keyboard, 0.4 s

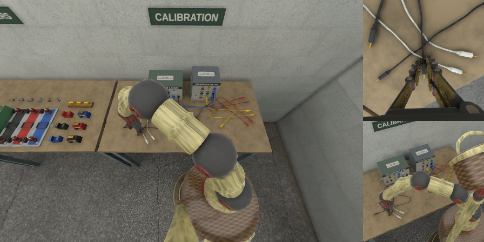R -297 901 392, 0 100 0, 82 0 -58, 15. Base. Camera 925, 0 88 47, 100 0 0

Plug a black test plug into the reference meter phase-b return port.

> x14
